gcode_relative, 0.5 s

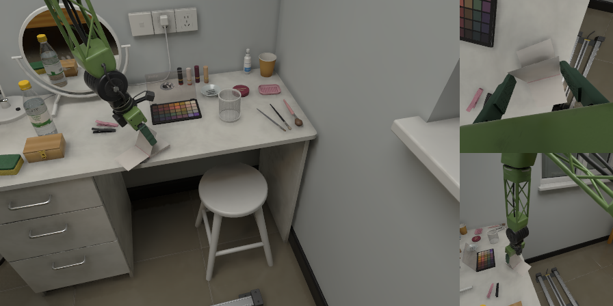R 823 71 65, 31 3 -95, 5 -100 -1, 86. Base. Camera 517 -759 772, 45 57 -68, 78 -62 0

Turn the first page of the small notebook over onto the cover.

G91 G1 X-19.3 Y-1.1 Z4.2 A2.3 B-18.7 C0.3 S84.0
